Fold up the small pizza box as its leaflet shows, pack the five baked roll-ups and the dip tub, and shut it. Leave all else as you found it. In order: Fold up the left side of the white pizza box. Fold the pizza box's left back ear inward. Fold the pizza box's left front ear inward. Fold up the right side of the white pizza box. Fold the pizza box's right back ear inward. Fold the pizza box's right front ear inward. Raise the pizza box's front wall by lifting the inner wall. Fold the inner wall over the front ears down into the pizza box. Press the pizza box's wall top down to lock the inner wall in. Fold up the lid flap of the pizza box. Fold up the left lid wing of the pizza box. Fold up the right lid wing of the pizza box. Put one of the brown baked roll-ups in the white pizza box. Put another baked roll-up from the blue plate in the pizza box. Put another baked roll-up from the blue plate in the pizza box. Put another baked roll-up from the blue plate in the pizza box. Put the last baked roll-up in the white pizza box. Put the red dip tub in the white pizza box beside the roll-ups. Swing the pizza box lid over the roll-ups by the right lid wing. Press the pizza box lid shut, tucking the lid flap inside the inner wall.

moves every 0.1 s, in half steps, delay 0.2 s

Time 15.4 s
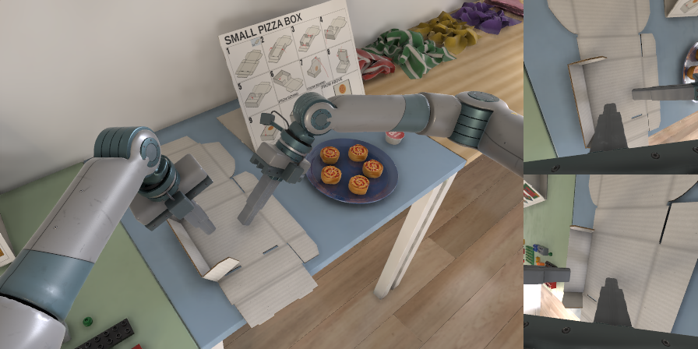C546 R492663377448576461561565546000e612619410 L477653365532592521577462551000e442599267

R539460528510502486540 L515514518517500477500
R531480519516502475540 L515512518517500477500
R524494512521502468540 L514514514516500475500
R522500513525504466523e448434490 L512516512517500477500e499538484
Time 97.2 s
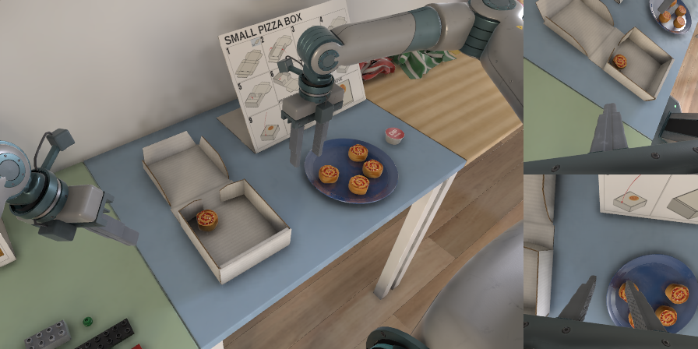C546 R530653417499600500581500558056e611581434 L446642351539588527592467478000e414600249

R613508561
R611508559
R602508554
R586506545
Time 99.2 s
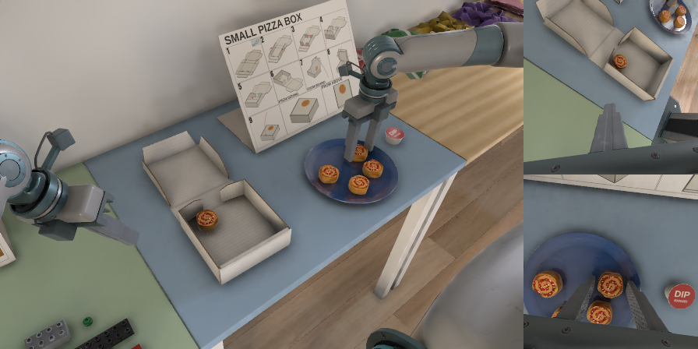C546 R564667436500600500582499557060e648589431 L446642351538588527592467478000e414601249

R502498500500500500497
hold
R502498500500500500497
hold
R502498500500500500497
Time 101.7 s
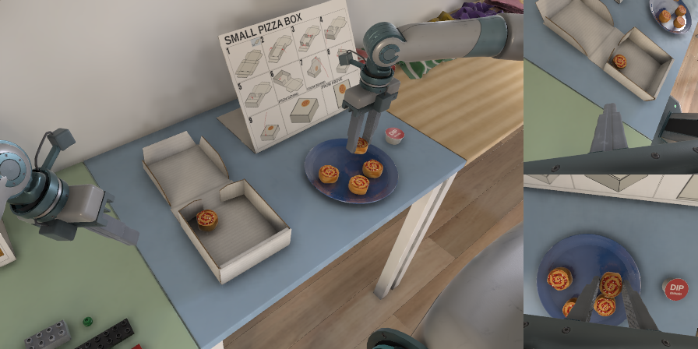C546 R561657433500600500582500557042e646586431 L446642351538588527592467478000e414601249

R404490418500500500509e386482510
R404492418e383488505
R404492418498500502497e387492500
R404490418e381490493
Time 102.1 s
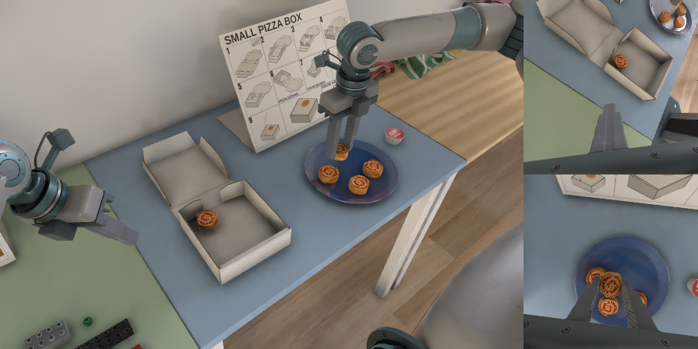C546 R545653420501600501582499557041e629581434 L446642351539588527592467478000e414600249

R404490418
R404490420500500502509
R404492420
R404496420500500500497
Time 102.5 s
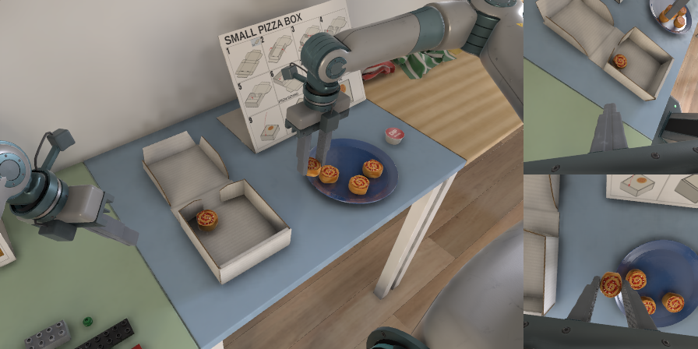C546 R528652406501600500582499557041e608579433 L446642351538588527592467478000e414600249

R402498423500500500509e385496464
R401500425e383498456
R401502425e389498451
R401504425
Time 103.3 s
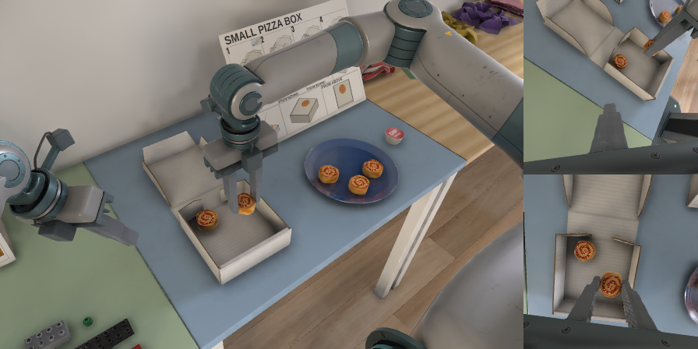C546 R491652378502600500582498557041e565578418 L446642351538588527592467478000e414600249

hold
hold
hold
hold
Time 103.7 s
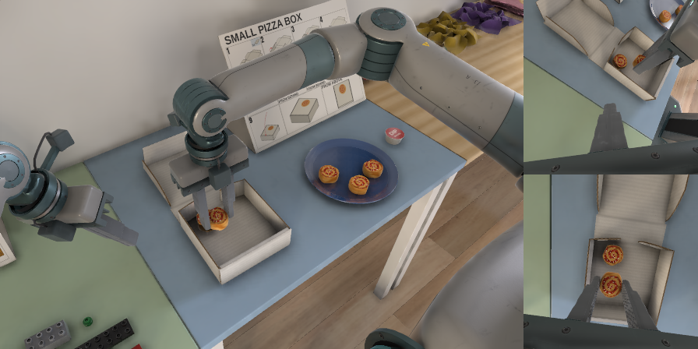C546 R480653370501600501582499557041e554579410 L446642350539588527592467478000e414600250

R502524500500498502500
R502546500498498502500
R502564500498498502500e499536504
R500560500e494538501
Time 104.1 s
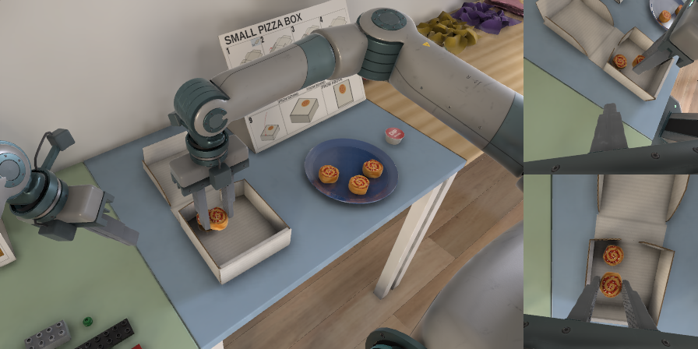C546 R480654370500600500582499557041e554580411 L446642351539588527592467478000e414600250

R502550500e494530499
R502534500
hold
hold
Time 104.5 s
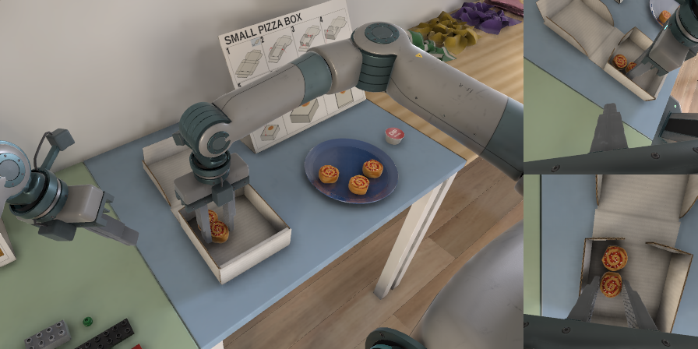C546 R480665370500600500582500558041e554586411 L446642351539588527592467478000e414600249

R502502500500500500509
hold
R502500500
hold
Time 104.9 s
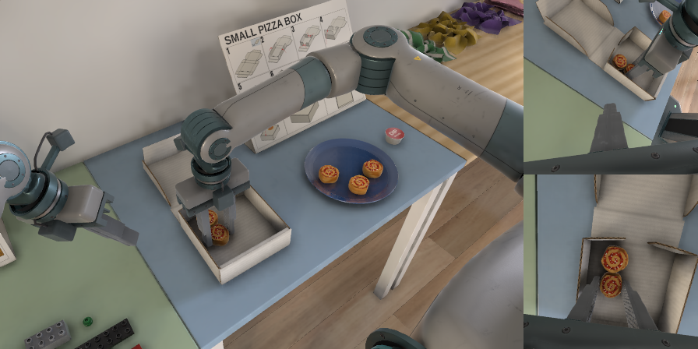C546 R480667370500600500582501558042e554587411 L446642350539588527592467478000e414600249

hold
R502494500500500500513
R502486500
R502452500
R506420501
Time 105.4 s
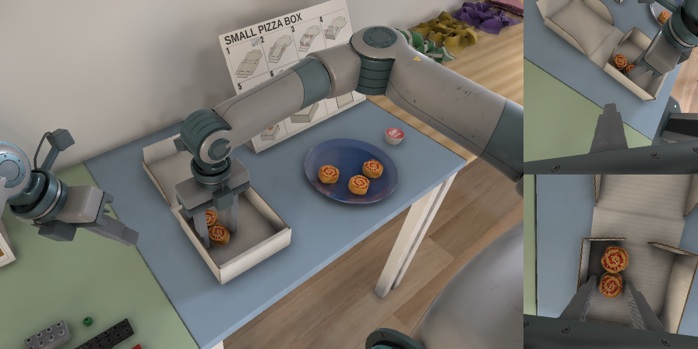C546 R480667370500600500582500558055e554588411 L446642351539588527592467478000e414600250

R527410516
R552424534
R582456554e577474548
R600480567500500500500e596486557
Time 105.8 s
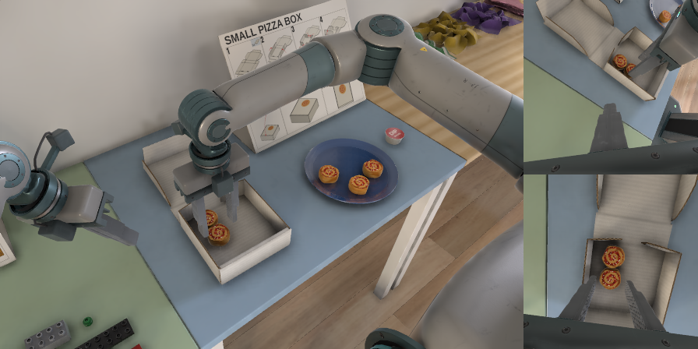C546 R481656371500600500582500558055e556581412 L446642350539588527592467478000e414600250

R609498573e609494559
R611502575
R613502573
R616504568500502498500
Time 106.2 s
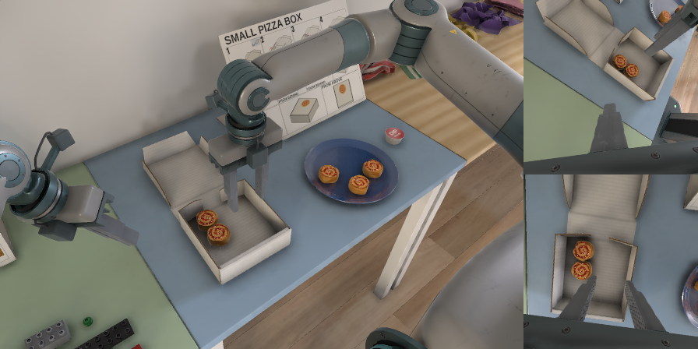C546 R497651382499600500582501558055e573577422 L446642351539588527592467478000e414600250

R621508557500512498500
R625510548500522498500
R628510540500528500500e629504522
R630512538500528500500
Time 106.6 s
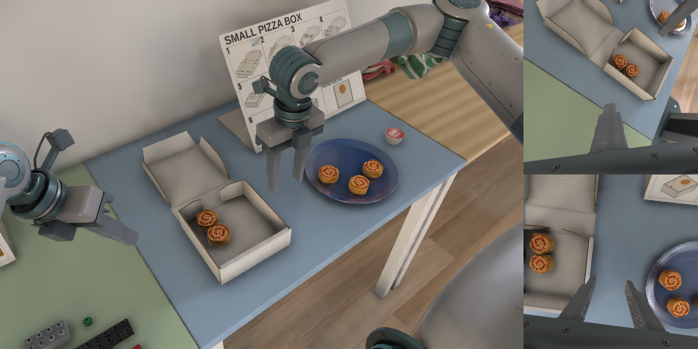C546 R517652395499600500583501556055e595579431 L446642351539588527592467478000e414600249

R631512535500528498500
R629514534500528498500
R617512532500526498500
R600510526500522498500
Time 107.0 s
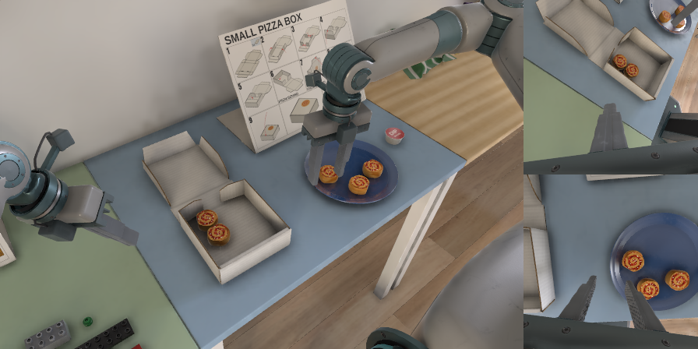C546 R541654402499600500591501541055e620580434 L446642351539588527592467478000e414600249

R565506516500514498500
hold
hold
hold
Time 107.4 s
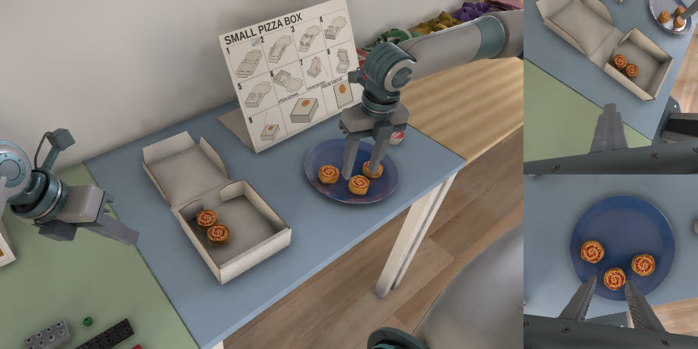C546 R559656408499600500596501527055e640583433 L446642351539588527592467478000e414600249

hold
R502518500500502500504
R504540499e490516502
R504550499500502498500
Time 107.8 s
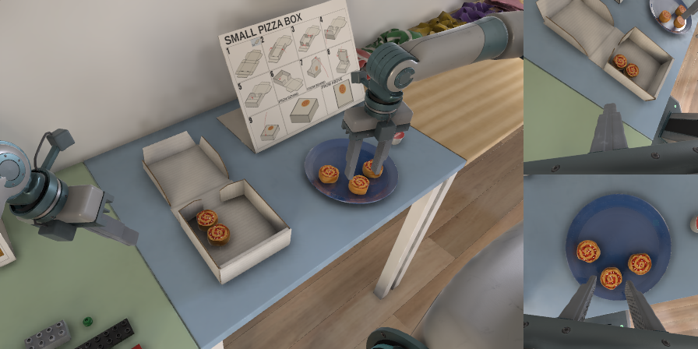C546 R559656408500600500596500527055e641583432 L446642351539588527592467478000e414600249

R502542498
R502530498
R502518498
hold
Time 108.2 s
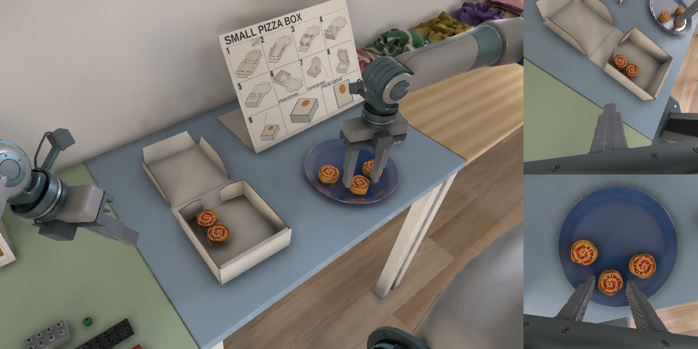C546 R560664408501600500597499526059e640586433 L446642351539588527592467478000e414600249

R502502500
hold
hold
R502500500500500500497
R502500500500500500496
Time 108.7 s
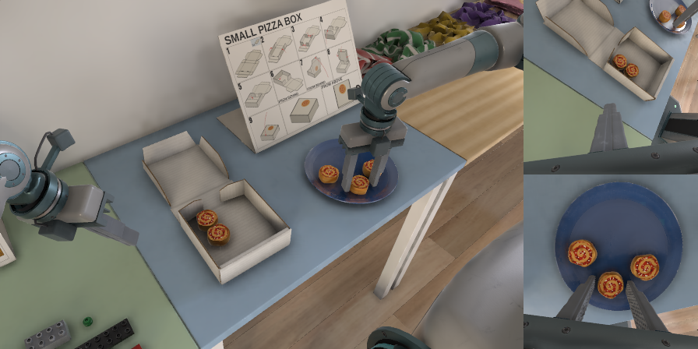C546 R560666408501600500597500526059e640587433 L446642351539588527592467478000e414600249

hold
R502498498500500502497
hold
R502498498500500500497
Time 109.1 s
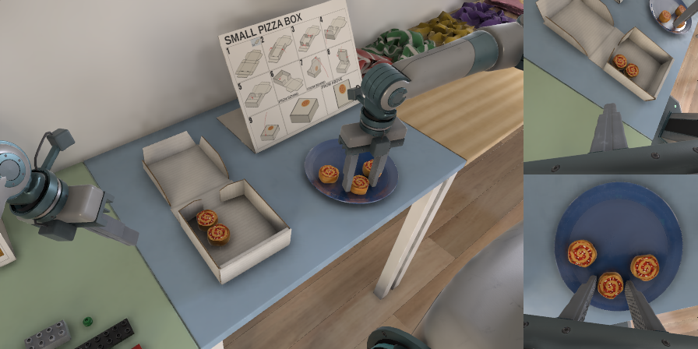C546 R560667408501600500597499526052e640588433 L446642351539588527592467478000e414600249

hold
R500498500500500500497
hold
R502498500
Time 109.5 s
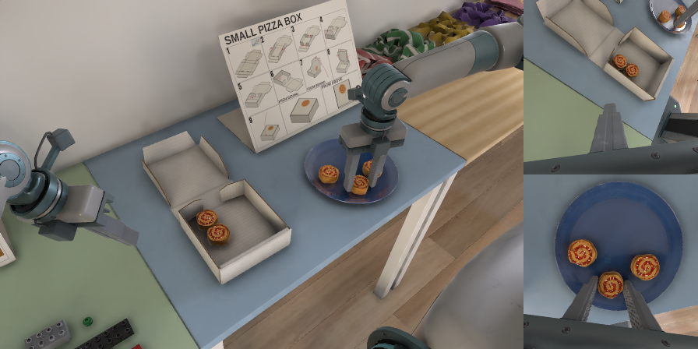C546 R560667408500600500597500526048e640588433 L446642351539588527592467478000e414600249

hold
hold
hold
hold
R502498500500500500497
R502498500500500500496
R502498500500500500509
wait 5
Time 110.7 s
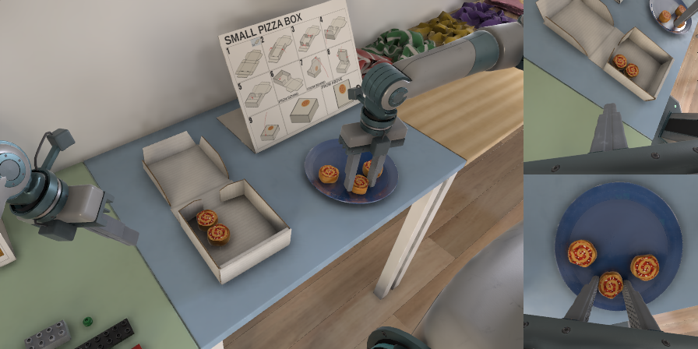C546 R560667408500600500597500526046e640588433 L446642351539588527592467478000e414600249

hold
R502476498
R497450496
R480432487500494500500
R457432473500490500500
R428452455500482500500
R406470442500478500500e379472505
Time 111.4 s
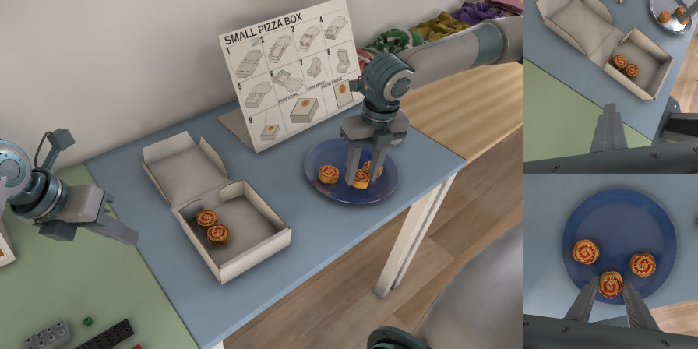C546 R559660407500600500596500526046e639584433 L446642351538588527592467478000e414600249

R394484434500474500500
R389488431500472500500
R389488429500472502500
R389488431500472502500
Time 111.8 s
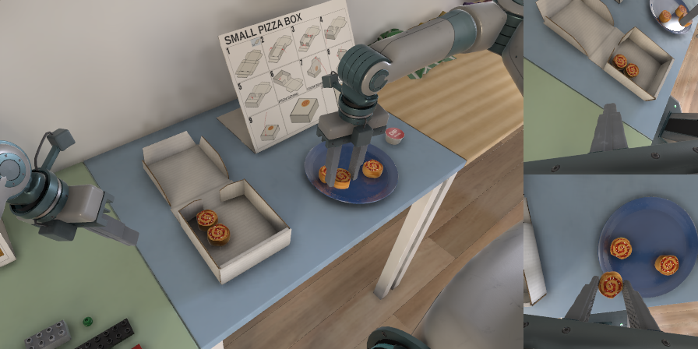C546 R543653398501600500592499539046e619578434 L446642351538588527592467478000e414600249

R391492431500478502500
R391496429498482502500e372494462
R393500426e375498455
R392502424
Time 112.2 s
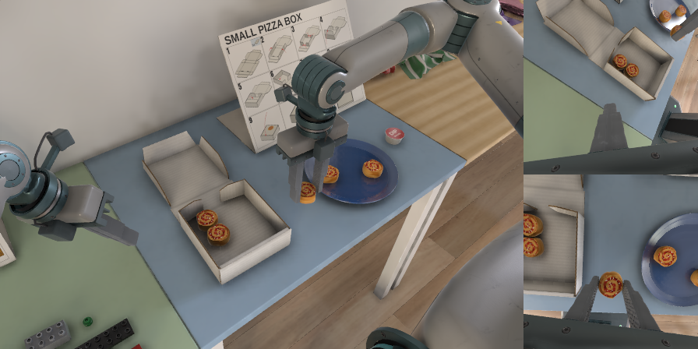C546 R523651385501600500584499553046e594577430 L446642351538588527592467478000e414600249

R394504424
R397504426
R406504432
R420504442
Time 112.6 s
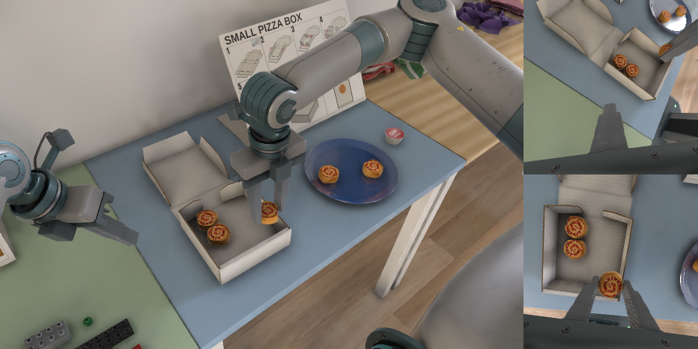C546 R503652372501600500582499557046e571577421 L446642351538588527592467478000e414600249

R450502464
hold
R497498496
hold
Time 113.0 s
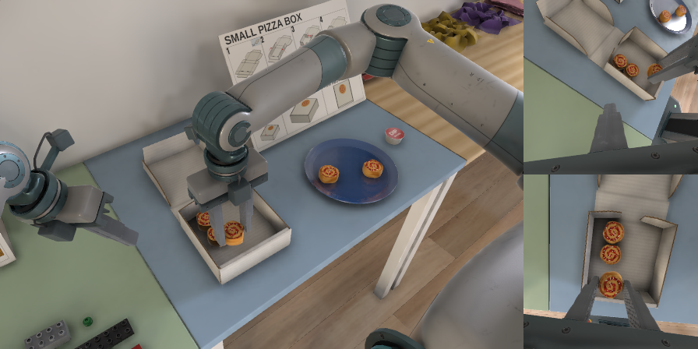C546 R488653361501600500582499557046e556578411 L446642350539588527592467478000e414600250

hold
R502522500
R502546500502500500500e494520499
R504562499e492532499
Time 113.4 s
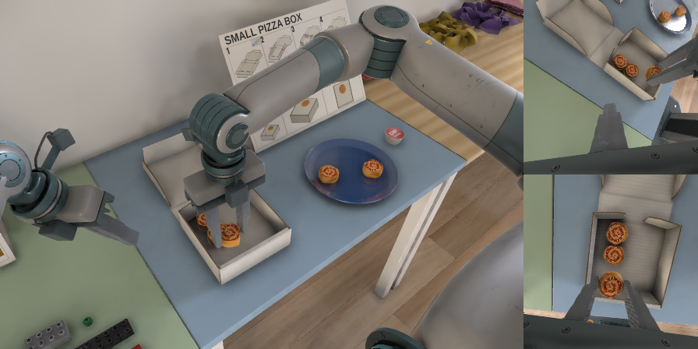C546 R487653360500600500582500557046e555578411 L446642351539588527592467478000e414600250

R504560499
R504548499
R502534500
R502518500
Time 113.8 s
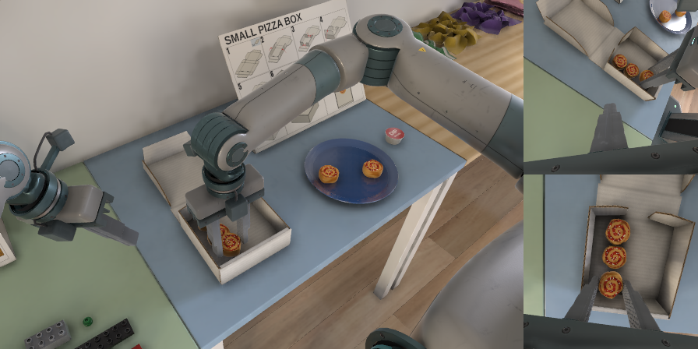C546 R487663360501600500582499557046e554583411 L446642351539588527592467478000e414600249

R502506500500500502500
hold
hold
R502494500500500500510
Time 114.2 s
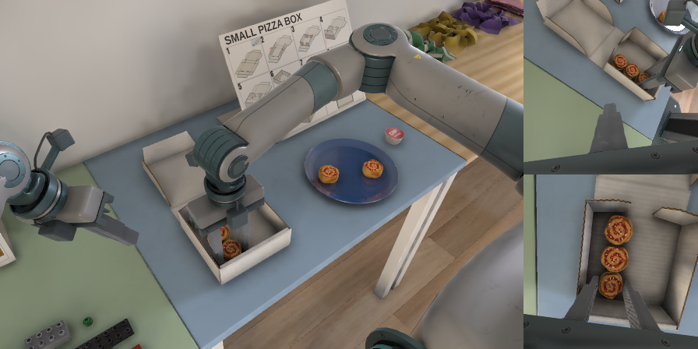C546 R487667361500600501582499557046e554586411 L446642351539588527592467478000e414600249

R502484500
R502452500
R507420503
R527412518
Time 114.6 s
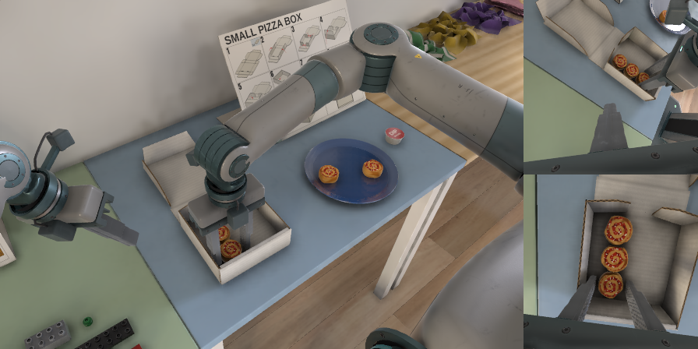C546 R487666361500600501582500557056e554586411 L446642351539588527592467478000e414600249

R554426536
R584456555e583468549
R602480568
R611496575
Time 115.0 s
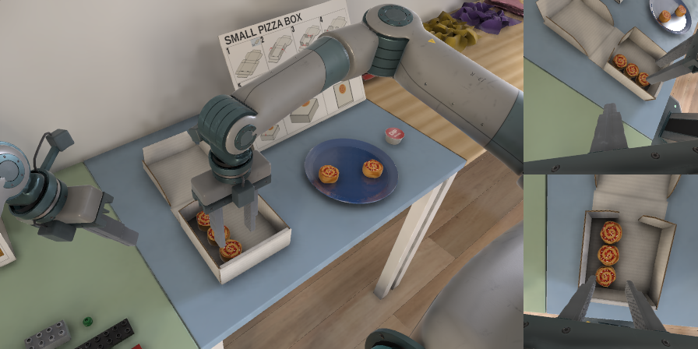C546 R491653363500600501582500557056e559578414 L446642350539588527592467478000e414600249

R614502577
R614504579
R614506579
R614506579
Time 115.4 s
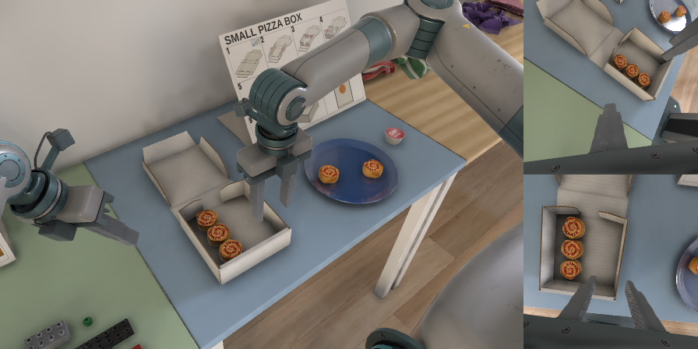C546 R510651377499600501582500557056e580576425 L446642351539588527592467478000e414600249

R612508579e630510527
R610508579e635510521
R610510579e636514512
R610510579e634518504
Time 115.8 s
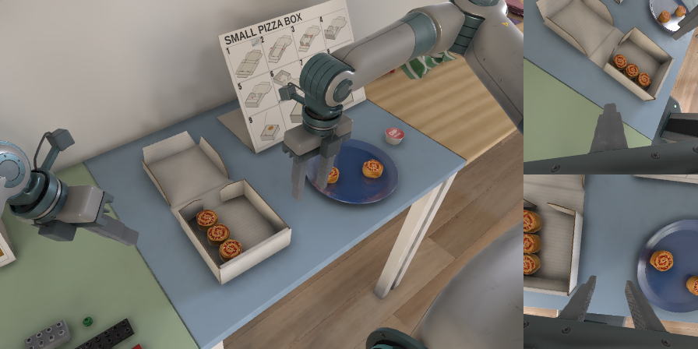C546 R530652391499600500582500557056e604578432 L446642351539588527592467478000e414600249

R610510579e633520497
R610510579e632520489
R610510579e629520481
R601510573e616518477
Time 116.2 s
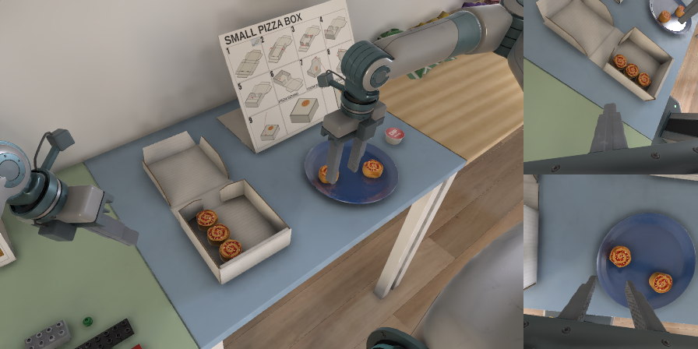C546 R549654406499600500582500557056e630581434 L446642351539588527592467478000e414600249

R587508563
R555504540
hold
R507498503
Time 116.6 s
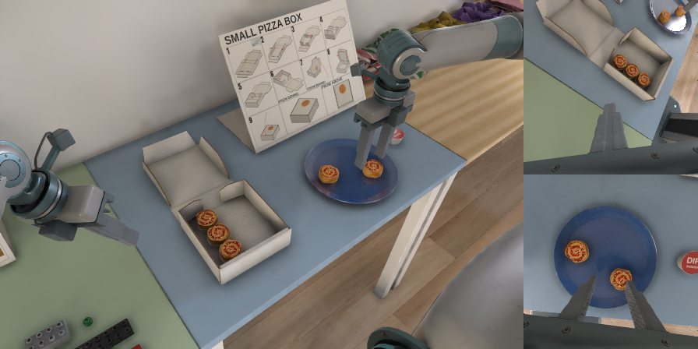C546 R567656419499600500582500557056e652584430 L446642351539588527592467478000e414600249

hold
hold
R500520498500500500503
R500540498
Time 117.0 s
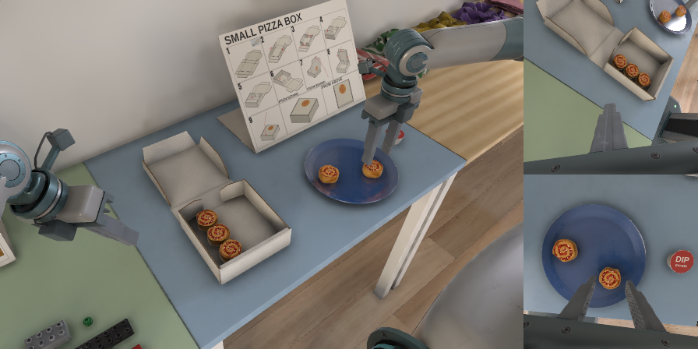C546 R571656422500600500582500557056e656585429 L446642351539588527592467478000e414600249

R500550498
R502542498
R502530498
R502520498500498500500
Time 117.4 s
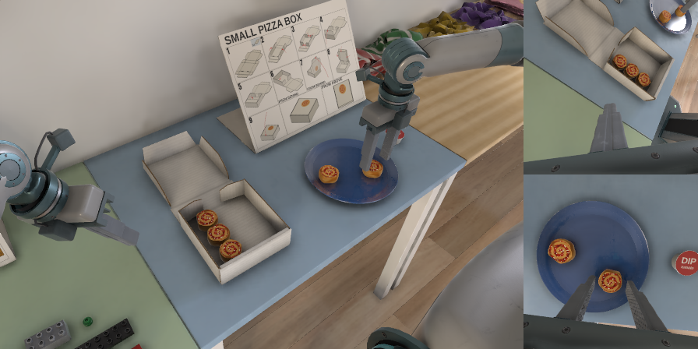C546 R570662422500600500582500557059e655588429 L446642351538588527592467478000e414600249

hold
hold
hold
R502498498500500500497
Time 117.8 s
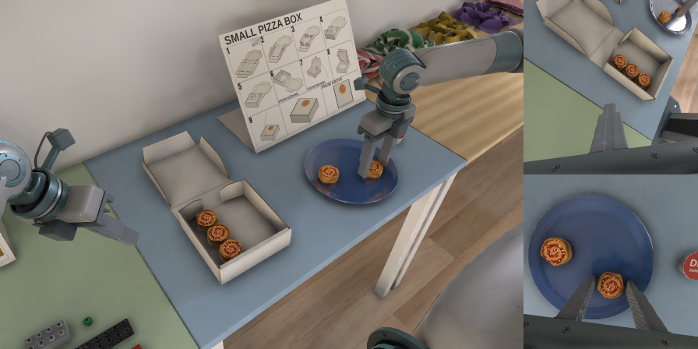C546 R570667421500600500582500558059e655590430 L446642351538588527592467478000e414600249

R502498498500500500496
hold
R502498500500500500497
hold
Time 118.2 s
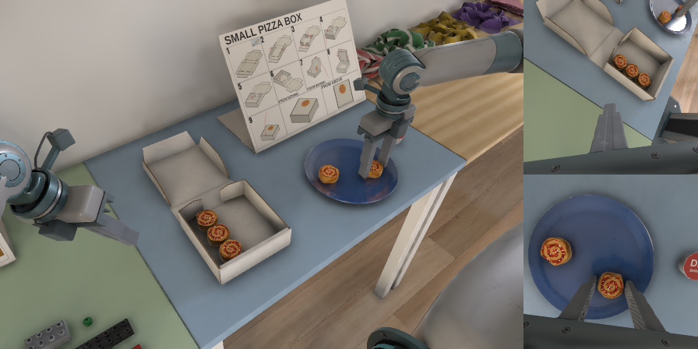C546 R570667421500600500581500558055e655590430 L446642351538588527592467478000e414600249

R502500500500502500497
hold
R502500500500500500497
hold
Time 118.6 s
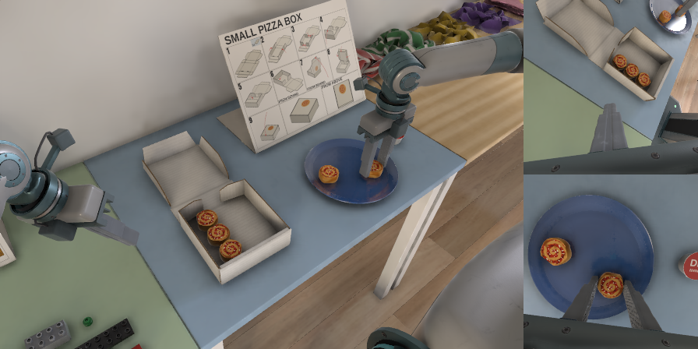C546 R570667421500600500582500558049e655590430 L446642351539588527592467478000e414600249

hold
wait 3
R500498498
R500498498500500500497
R502498498500500500496
